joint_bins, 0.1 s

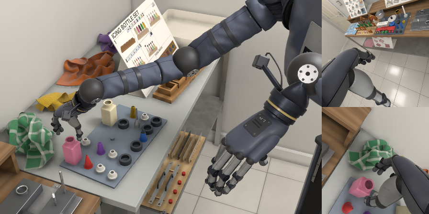R joints 48 18 -21 47 -4 -70 60, 701 -394 130, 0 0 -100, 60 -80 0, 62, tips 15 8 124, 23 85 126, 6 85 125, -10 40 66, -22 39 59. L joints 79 53 -58 124 63 -97 61, 498 202 437, 0 0 -100, -100 0 0, 96, tips 15 12 123, 21 -106 124, 4 -106 125, -13 -107 122, -28 -104 102. Torso joints 888. Camera 856 610 997, -34 -71 -62, -90 44 0

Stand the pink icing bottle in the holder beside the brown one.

129 126 127 119 126 136 130 141 128 130 128 128 126 128 128 126 128 128 128 128 128 128 128 128 128 128 128 128 128 128 255 128 128 128 128 128 128 128 128 128 128 128 128 128 128 128 128
